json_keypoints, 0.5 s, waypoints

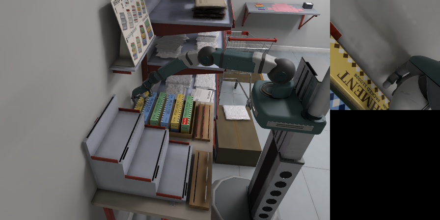R 799 -169 961, 0 -17 -98, 100 0 0, 34, tips 15 13 124, 15 81 125, 6 44 74. Base. Camera 406 985 1845, 15 -77 -62, -98 -18 -1
{"arm": {"points": [799.0, -148.4, 1079.2, 771.5, -169.2, 961.1, 825.9, -169.4, 961.0], "thumb": [14.8, 13.0, 124.3], "index": [15.1, 80.9, 125.4], "middle": [6.3, 43.7, 74.0]}, "base": [0.0, 0.0, 0.000]}

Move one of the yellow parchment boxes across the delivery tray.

{"arm": {"points": [801.9, -148.3, 1069.8, 774.6, -169.2, 951.7, 829.2, -169.4, 951.7], "thumb": [14.7, 13.0, 124.3], "index": [15.1, 81.5, 125.9], "middle": [6.3, 43.7, 74.2]}, "base": [0.1, 0.0, 0.000]}
